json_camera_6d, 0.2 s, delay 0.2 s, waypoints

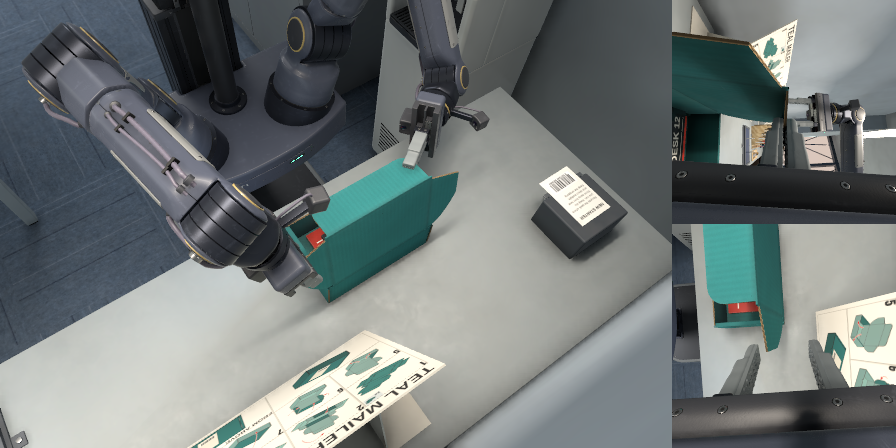R -49 57 750, 30 26 92, 57 72 -39, 51. L 125 -101 879, -37 78 -51, -6 -57 -82, 2. Base. Camera 1689, 1 -48 -88
{"right": {"position": [-0.049, 0.057, 0.750], "rotation": [0.765, -0.640, -0.072, 0.569, 0.724, -0.391], "gripper": 0.051}, "left": {"position": [0.125, -0.101, 0.879], "rotation": [0.925, 0.277, -0.260, -0.062, -0.565, -0.823], "gripper": 0.002}, "base": [0.000, 0.000, 0.000]}

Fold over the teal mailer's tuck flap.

{"right": {"position": [-0.049, 0.058, 0.750], "rotation": [0.765, -0.640, -0.073, 0.568, 0.724, -0.391], "gripper": 0.051}, "left": {"position": [0.133, -0.103, 0.854], "rotation": [0.883, 0.441, 0.161, 0.242, -0.134, -0.961], "gripper": 0.000}, "base": [0.000, 0.000, 0.000]}
